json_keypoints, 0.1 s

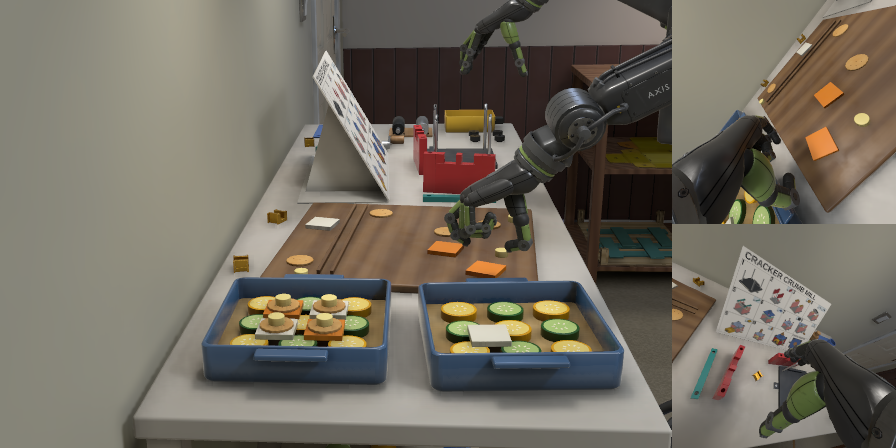R 420 70 1117, 0 0 -100, 100 0 0, 96, tips 15 -12 123, 21 106 124, 4 106 125, -13 107 122, -28 104 102. L 245 618 946, 1 8 -100, -99 -10 -2, 30, tips 16 -16 107, 16 -78 108, 6 -43 74, -10 -41 66, -22 -39 59. Base. Camera -110 1729 1367, 45 -84 -31, -88 -47 -2
{"right": {"points": [420.2, 70.7, 1237.0, 362.1, 70.5, 1117.1, 478.1, 70.4, 1117.0], "thumb": [15.0, -12.0, 123.1], "index": [21.1, 105.6, 124.2], "middle": [4.0, 106.3, 125.3], "ring": [-12.5, 106.7, 121.6], "little": [-28.1, 104.4, 102.2]}, "left": {"points": [243.8, 608.9, 1065.7, 220.7, 615.8, 945.6, 270.2, 620.8, 946.7], "thumb": [15.7, -15.9, 107.1], "index": [15.8, -78.4, 107.7], "middle": [6.3, -43.0, 73.6], "ring": [-9.8, -40.6, 66.3], "little": [-21.8, -39.4, 59.2]}, "base": [0.0, 0.0, 0.000]}

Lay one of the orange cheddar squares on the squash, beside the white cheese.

{"right": {"points": [420.2, 70.5, 1237.0, 362.1, 70.4, 1117.1, 478.1, 70.4, 1117.0], "thumb": [14.9, -12.0, 123.1]}, "left": {"points": [253.7, 583.2, 1058.4, 232.7, 585.8, 937.7, 282.5, 585.6, 939.3], "thumb": [15.5, -16.2, 106.4], "index": [15.7, -77.7, 107.8], "middle": [6.3, -43.0, 73.7], "ring": [-9.8, -40.6, 66.4], "little": [-21.6, -39.5, 59.3]}}
